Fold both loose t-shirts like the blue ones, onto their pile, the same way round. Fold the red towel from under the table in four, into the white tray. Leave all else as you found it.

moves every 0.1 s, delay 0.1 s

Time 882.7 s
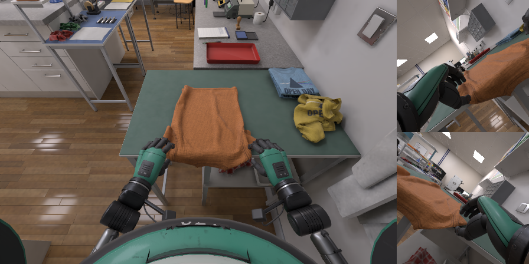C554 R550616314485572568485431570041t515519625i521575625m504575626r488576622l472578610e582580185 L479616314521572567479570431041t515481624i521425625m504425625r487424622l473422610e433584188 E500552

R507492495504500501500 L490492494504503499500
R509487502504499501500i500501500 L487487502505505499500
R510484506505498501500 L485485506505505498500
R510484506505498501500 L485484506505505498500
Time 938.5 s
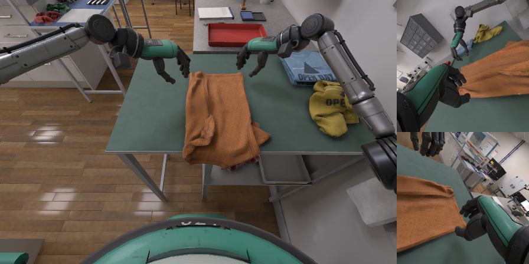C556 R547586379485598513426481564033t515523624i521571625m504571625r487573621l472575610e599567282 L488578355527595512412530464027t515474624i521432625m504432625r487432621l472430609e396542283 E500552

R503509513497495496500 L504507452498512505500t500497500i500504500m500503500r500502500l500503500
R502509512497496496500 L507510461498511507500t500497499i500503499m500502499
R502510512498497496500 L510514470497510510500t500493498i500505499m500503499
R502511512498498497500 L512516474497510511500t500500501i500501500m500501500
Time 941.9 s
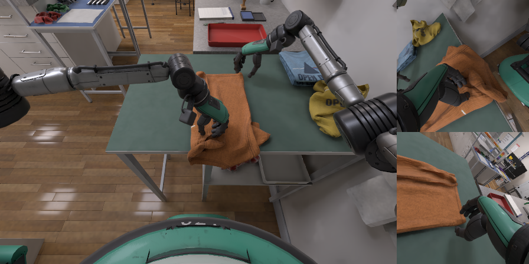C556 R549597390496600503418495557036t515522624i521572625m504573625r487573621l472575610e585559295 L512602321483599499402483497020t515471625i521436626m504436626r487435621l472433609e418542298 E500552

L511500499
L511500499
L511500499
L510500499
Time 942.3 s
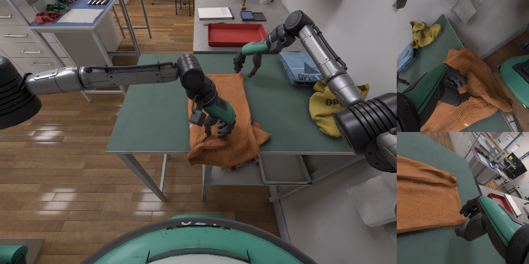C556 R549597390496600503418495557036t515522624i521572625m504573625r487573621l472575610e585559295 L518603321483599499402483497020t515471625i521436626m504436626r487435621l472433609e423543300 E500552

L506500499
hold
hold
hold
hold
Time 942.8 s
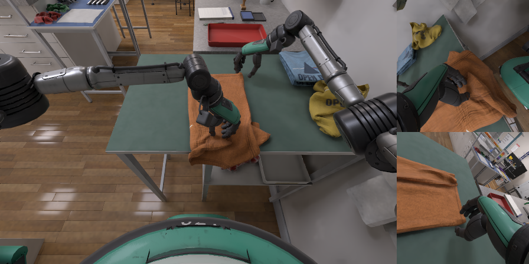C556 R549597390496600503418495557036t515522624i521572625m504573625r487573621l472575610e585559295 L520603321483599499402483497020t515471625i521436626m504436626r487435621l472433609e424543301 E500552

L498494500m500499500
L496489501
L496487502
L495487502500500499500t500502500i500498500m500498500r500498500l500498500
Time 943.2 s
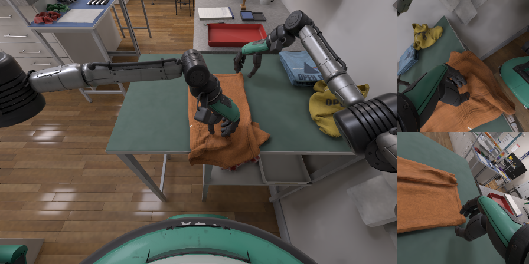C556 R549597390496600503418495557036t515522624i521572625m504573625r487573621l472575610e585559295 L519599321483599499401483497020t515471625i521436626m504435626r487435621l472433609e423541301 E500552

L490483506500499495500t500505500i500495500m500496500r500495500l500495500e485493495
L485480510501498491500
L483479512501497489500
L483479512500498489500
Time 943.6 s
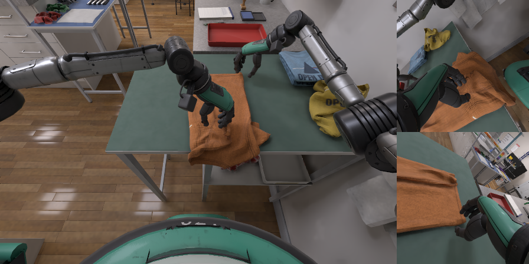C556 R549597390495600503418495557036t515522624i521572625m504573625r487573621l472575610e585559295 L514592324492600500400492495029t515475625i521432626m504431626r487430621l472429609e416540298 E500552

L483479512500498489500
L484481511500498489500
L490489507500499493500
hold
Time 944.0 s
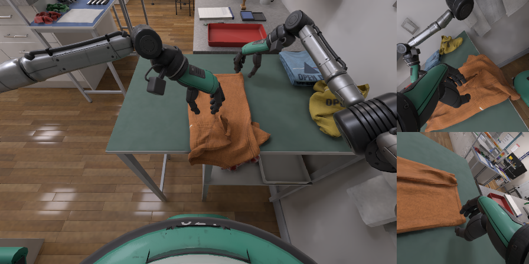C556 R549597390495600503418495557036t515522624i521572625m504573625r487573621l472575610e585559295 L508584329509600501401509491030t515476625i521431626m504431626r487430621l472429609e406541292 E500552

hold
hold
hold
L501512490500501504500t500495500i500504500m500504500r500502500l500503500
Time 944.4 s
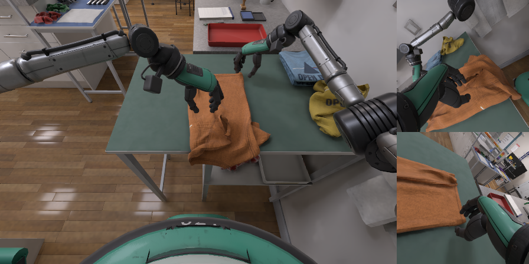C556 R549597390495600503418495557036t515522624i521572625m504573625r487573621l472575610e585559295 L508583330509600501401509492030t515476625i521431626m504431626r487430621l472429609e405541291 E500552

L503526480500503507500t500493500i500506500m500506500r500505500l500505500
L504531476500504508500i500506500m500506500l500505500
L504529478499503507500m500503500r500505500l500506500e506503503
L502523486t500494498i500504499m500502499r500505500
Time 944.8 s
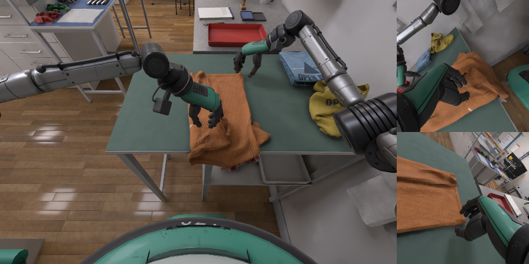C556 R549597390496600503418495557036t515522624i521572625m504573625r487573621l472575610e585559295 L509594322500600500400500496017t515469625i521437626m504437626r487435621l472433609e407543292 E500552

L500516495500501502500t500498500i500502500m500502500r500501500l500502500
L499513498500500501500t500497499i500503499m500502499r500502500l500501500
L500511499t501493498i500504499m500503499
L498507499t500501500i500500501m500501500
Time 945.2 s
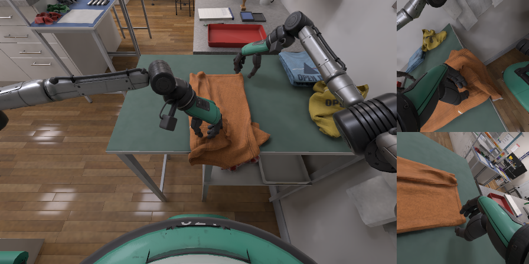C556 R549597390496600503418495557036t515522624i521572625m504573625r487573621l472575610e585559295 L509602319497600500400497496011t515466624i521440625m504439625r487438621l472437609e408545292 E500552

L495502499i500498501m500499501r500502500l500502500
L493499499t500499500i500501499m500501500r500506500l500506500
L493499499t500496499r500506500
L493500500t500497499i500502499
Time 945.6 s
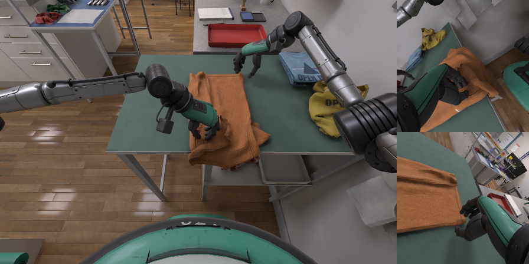C556 R549597390496600503418495557036t515522624i521572625m504573625r487573621l472575610e585559295 L507603319497600500400497496008t515464623i521442625m504440625r487442622l472441609e407546291 E500552

L494500500
L494499499t500501501
L493499499m500499500
L493500499
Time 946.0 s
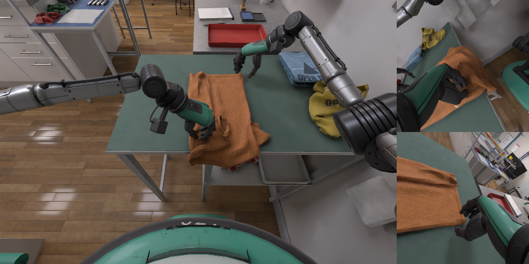C556 R549597390496600503418495557036t515522624i521572625m504573625r487573621l472575610e585559295 L504603319497600500400497496006t515463623i521442624m504441625r487445621l472443609e404545289 E500552

L494500500t500501500r500501500l500501500
L496500500i500500501
Lt500502500i500499501
hold
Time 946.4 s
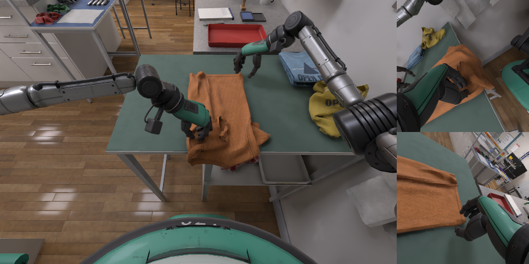C556 R549597390496600503418495557036t515522624i521572625m504573625r487573621l472575610e585559295 L502603319497600500400497496007t515463623i521442625m504440625r487446621l472444609e403545288 E500552

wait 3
L497499499t500501501
L494499499
L493500499
L493500498m500501500
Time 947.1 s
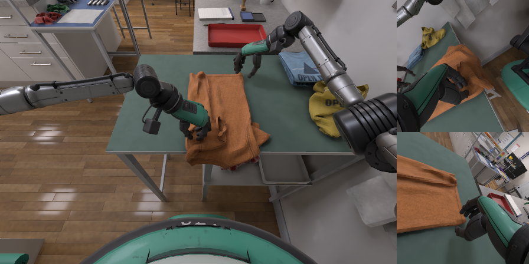C556 R549597390496600503418495557036t515522624i521572625m504573625r487573621l472575610e585559295 L500603318497600500400497496009t515465624i521442625m504440625r487446621l472444609e401545287 E500552

L493500498r500501500
L493500499l500501500
L493499499
L493498499
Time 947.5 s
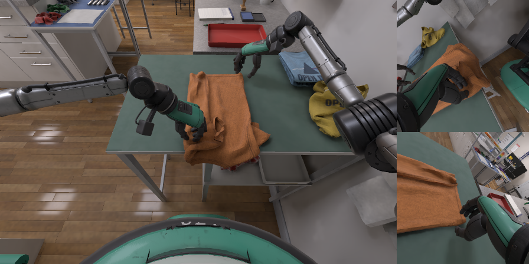C556 R549597390496600503418495557036t515522624i521572625m504573625r487573621l472575610e585559295 L497603318497600500400497496009t515465624i521442625m504441625r487447621l472444609e399545285 E500552

L496494499
L499490499
L500488500t500499500
L500488500t500501500i500498500m500498501r500493500l500494500
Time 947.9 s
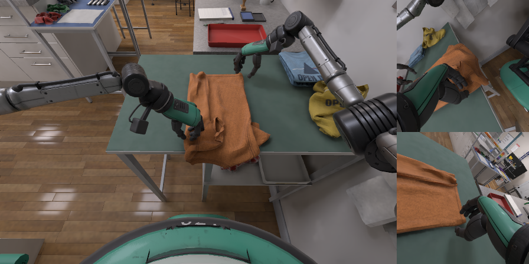C556 R549597390496600503418495557036t515522624i521572625m504573625r487573621l472575610e585559295 L496601318497600500400497496009t515465624i521442625m504441625r487447621l472445609e398544284 E500552

L500492500
Lr500494500l500494500
Ll501496500
hold
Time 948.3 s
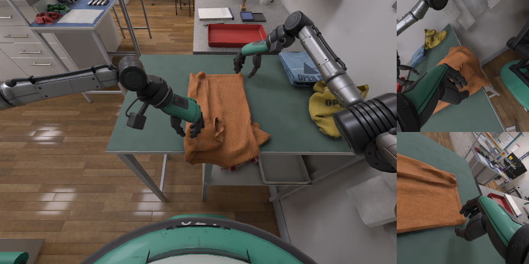C556 R549597390496600503418495557036t515522624i521572625m504573625r487573621l472575610e585559295 L495597318497600500400497496012t515466624i521440625m504439626r487440621l472439609e398543284 E500552

L502498501500500499500t500503500i500498500m500498500r500497500l500497500
L511486507501496495500t500508500i500492500m500493500r500492500l500492500e502495504
L521474513501492491500t500509500i500491500m500492500r500491500l500492500
L526469515501491489500i500494500
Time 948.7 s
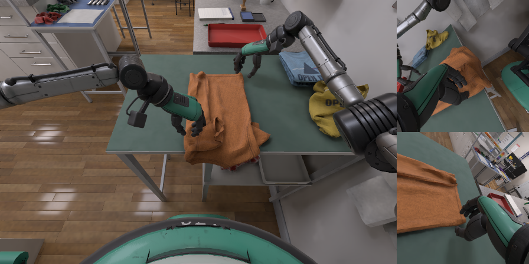C556 R549597390496600503418495557036t515522624i521572625m504573625r487573621l472575610e585559295 L498595319500600500400500494017t515469624i521437625m504437626r487436621l472434609e398542285 E500552

L529471514501491489500t500501500i500499500m500499500r500499500l500499500
L535482508501492494500t500504500i500496500m500496500r500496500l500496500
L542494502500494499500
L546499500500494501500i500497500e536496525
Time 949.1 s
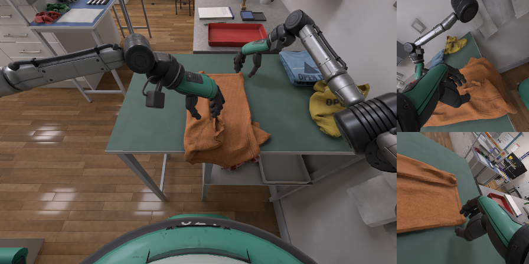C556 R549597390496600503418495557036t515522624i521572625m504573625r487573621l472575610e585559295 L511583324513599502403514481029t515475624i521431625m504431626r487430621l473428609e403540290 E500552

L546500500500494501500
L546500499500494502500
L545502499500494502500
L545510497500495502500
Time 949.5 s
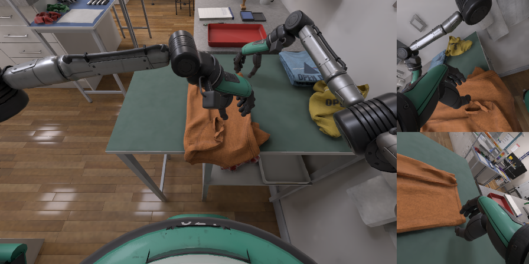C556 R549597390496600503418495557036t515522624i521572625m504573625r487573621l472575610e585559295 L534583324510599502405511472036t515478624i521428625m504428626r487427621l473425609e425540302 E500552

L544519494500497503500
L545522492500497504500e549504508
L541521493499497504500
L525513496500499503500
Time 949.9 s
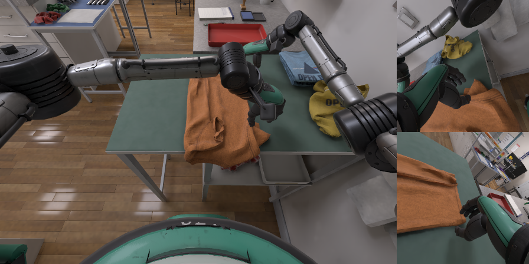C556 R549597390496600503418495557036t515522624i521572625m504573625r487573621l472575610e585559295 L551590322506600501406506467036t515478624i521428625m504428626r487427621l473425609e441541305 E500552

L508506498
hold
hold
hold
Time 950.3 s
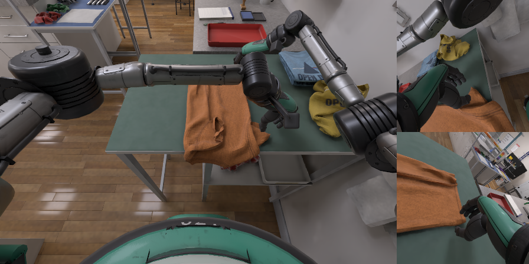C556 R549597390496600503418495557036t515522624i521572625m504573625r487573621l472575610e585559295 L557593322503600501406504466036t515478624i521428625m504428626r487427621l473425609e449542305 E500552

hold
hold
hold
L500500500
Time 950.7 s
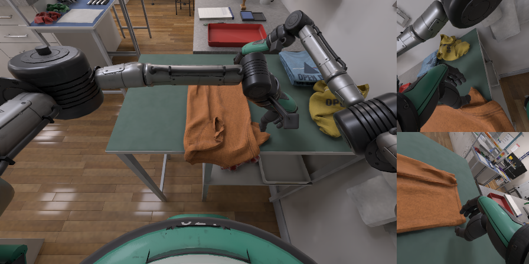C556 R549597390496600503418495557036t515522624i521572625m504573625r487573621l472575610e585559295 L557593322503600501406504466036t515478624i521428625m504428626r487427621l473425609e448542305 E500552

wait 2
R502503500 L501504498499493501500
R503507501 L502509497499485502500
R503509501 L503511497500483502500
R503508501 L502511498500484501500
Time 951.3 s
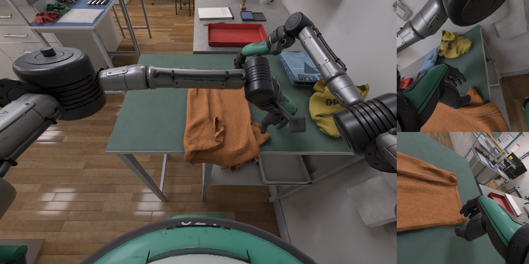C556 R550598390496600503418495557036t515522624i521572625m504573625r487573621l472575610e585559295 L558595321502600501410502456036t515478624i521428625m504428626r487427621l473425609e450543305 E500552

R502508500 L501513499499490501500
R500509500 L500514500
R499509500 L500515500
R500508500 L500514499
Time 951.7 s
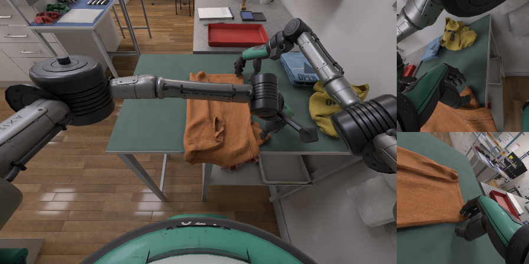C556 R551602390495600503418495557036t515522624i521572625m504573625r487573621l472575610e584560295 L558601321500600500418500443036t515478624i521428625m504428626r487427621l473425609e453546304 E500552

R500505499 L500508500e500501500
L500503500
hold
Rt501499501 Lt501500500
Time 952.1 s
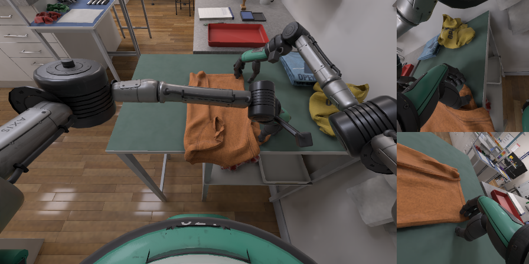C556 R551604390496600503418495557035t514522624i521572625m504573625r487573621l472575610e584560295 L558604321500600500418500443036t514479624i521428625m504428626r487427621l473425609e453547304 E500552

Rt501501501i500498500m500498500r500498500l500498500 Lt501498500i500502500m500502500r500502500l500502500
Rt501502500i500499500m500499500r500494500l500494500 Lt501495500r500507500l500506500
R501503501t501508498i500496499m500497499r500494500l500494500 Lt501498500r500502500l500502500
Rt502512497i500494499m500496499r500495500l500495500 Lt501496500i500501500m500502500r500505500l500505500
Rt501510498i500495499m500497499 Lt501499500m500500499r500498500l500498500
